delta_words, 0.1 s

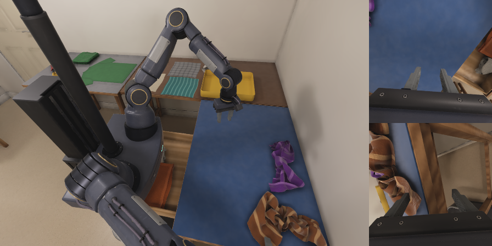R 254 810 98, 29 66 69, -26 75 -61, 95. L 165 608 602, 0 100 -1, -97 0 -23, 43. Base. Camera 1589, -3 72 69, 100 5 0

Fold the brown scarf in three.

R down 3 L right 0 tipaway 0
